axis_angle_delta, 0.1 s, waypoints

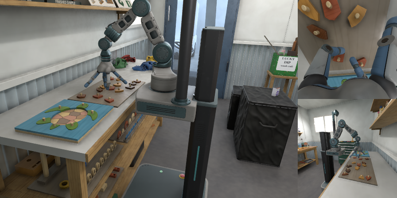R 440 -83 874, 0 1 -100, -64 77 1, 26, tips 0 -23 157, 124 0 138, 0 23 157, -124 0 138. Base. Camera -183 1101 1309, 26 -89 -36, -96 -29 3

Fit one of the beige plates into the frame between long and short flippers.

position: 1.7 -5.4 0.0; rotation: -0.09 -0.02 -1.00 6.0; gripper: 2.6; thumb: 0.0 0.0 0.0; index: 0.0 0.0 0.0; middle: 0.0 0.0 0.0; ring: 0.0 0.0 0.1
base: 0.0 0.0 0.0
